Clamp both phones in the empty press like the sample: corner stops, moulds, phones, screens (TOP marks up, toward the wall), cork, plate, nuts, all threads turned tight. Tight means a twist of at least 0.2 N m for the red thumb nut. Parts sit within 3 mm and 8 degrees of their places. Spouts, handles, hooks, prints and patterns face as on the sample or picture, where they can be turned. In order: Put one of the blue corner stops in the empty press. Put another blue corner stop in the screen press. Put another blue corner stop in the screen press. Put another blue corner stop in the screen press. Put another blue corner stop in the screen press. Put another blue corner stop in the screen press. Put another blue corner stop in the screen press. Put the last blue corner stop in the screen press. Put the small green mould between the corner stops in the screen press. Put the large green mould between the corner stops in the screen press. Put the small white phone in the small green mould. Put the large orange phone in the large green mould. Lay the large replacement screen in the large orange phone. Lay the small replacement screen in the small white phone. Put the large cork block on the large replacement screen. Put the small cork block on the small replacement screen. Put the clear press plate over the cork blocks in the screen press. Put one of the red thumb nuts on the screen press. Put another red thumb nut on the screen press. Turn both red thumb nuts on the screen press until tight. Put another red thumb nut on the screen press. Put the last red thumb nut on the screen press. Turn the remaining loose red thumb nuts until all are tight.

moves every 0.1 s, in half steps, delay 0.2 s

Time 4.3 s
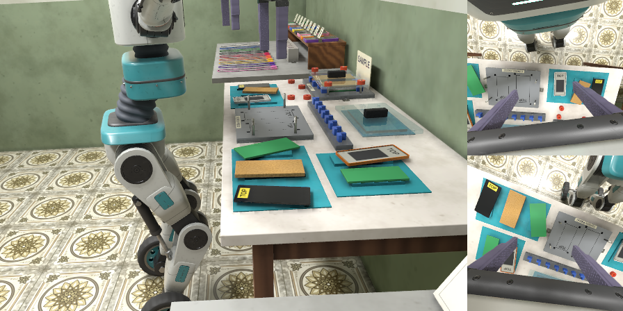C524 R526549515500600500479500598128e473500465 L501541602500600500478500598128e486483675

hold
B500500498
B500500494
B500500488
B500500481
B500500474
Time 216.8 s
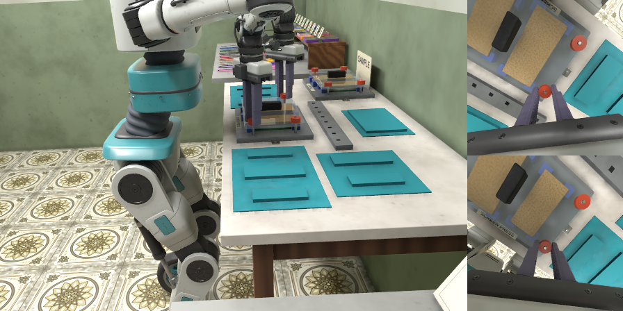C524 R513599528499600500541500409028e519509456 L544599591501600500440501580028e518505657

R500500500500570500500 L500500500498568500504
R500500500500538500500 L502500500498534498500
L502500498498512500506
hold
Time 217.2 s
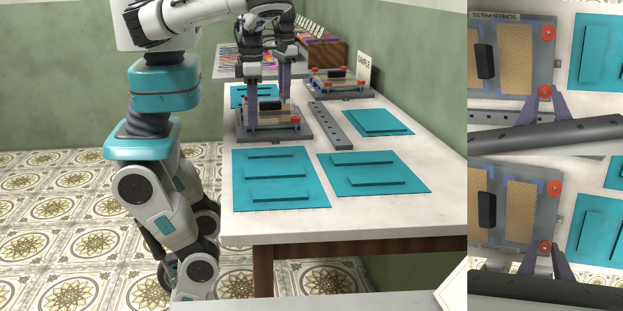C524 R513599528499600500492500400029e519509456 L543599591500600500487500599027e518506657

hold
hold
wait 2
R502500500500504500510 L502500498498504498512
hold
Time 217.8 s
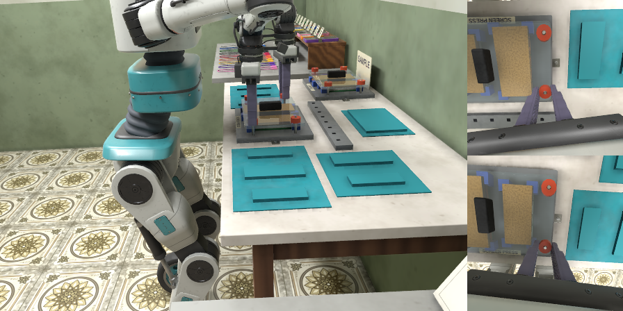C524 R513599528499600500491500400028e519509456 L543599591500600500487500599027e518506657

hold
hold
R498494500 L498492502
R498480500 L498480502
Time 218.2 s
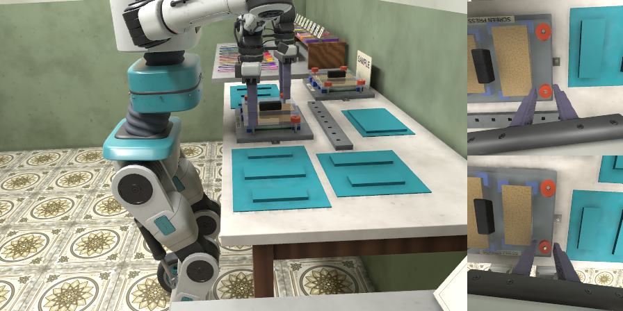C524 R513599528499600500489500401038e519509456 L544599590501600499489501599039e518506657

R500458496 L498458504
R503432490 L493432509e478462512
R507420473 L479420522e465460526
R514424447 L461424542
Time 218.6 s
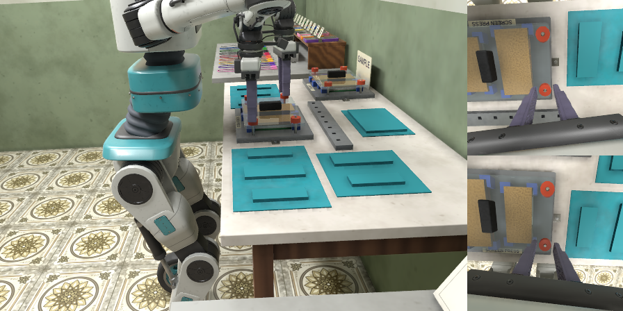C524 R513592527499600501489500401038e516505454 L543592591501600499489501599039e515502659

R521444426 L446444560502500502500
R527468413e428508425 L439470569
R526488417498500500500e435514436 L437490573
R520496432 L437498571
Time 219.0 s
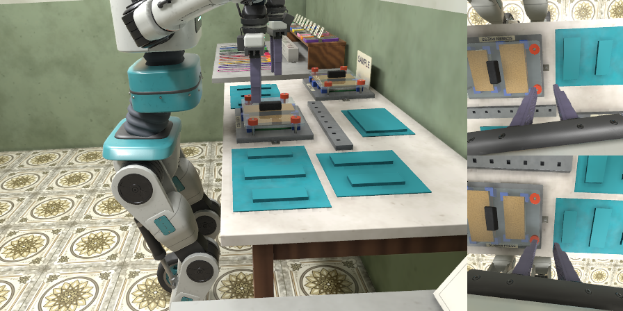C524 R517578515500600501489501401038e502503439 L534578601501600499489501599039e502499672

R513500455 L448500560
R507502479 L465502542
L481502522
R502500498 L493502509
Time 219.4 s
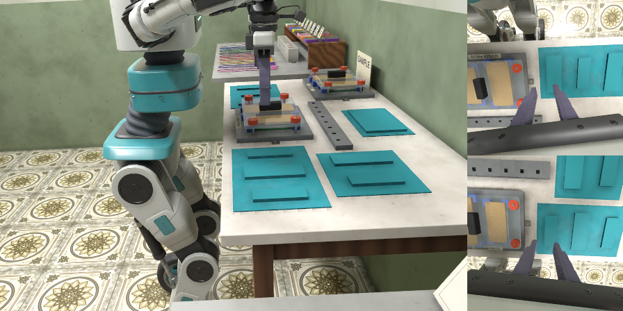C524 R521577502500600501489501401038e494506431 L522577615501600499489501599039e487505683

hold
R500500500
hold
hold
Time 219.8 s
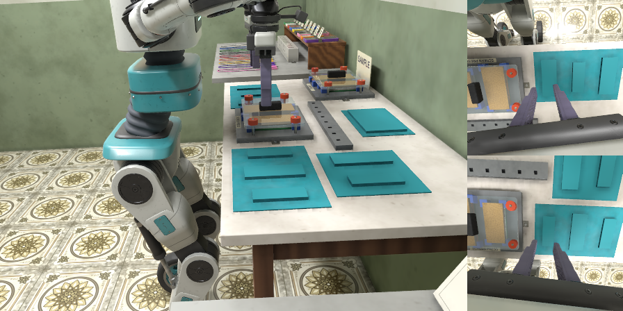C524 R521577502500600500489500401038e494506432 L521577617500600499489501599039e486505684

hold
hold
hold
hold
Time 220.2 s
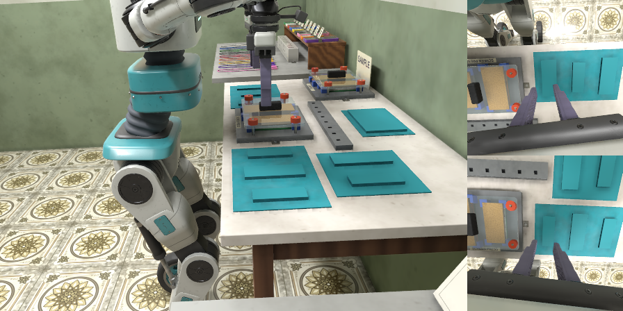C524 R521577502500600500489500401038e494506432 L521577617500600499489501599039e486505684

hold
hold
hold
hold
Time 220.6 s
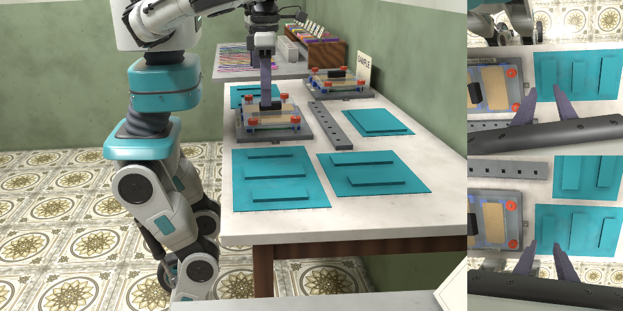C524 R521577502500600500489500401038e494506432 L521577617500600499489501599039e486505684

done
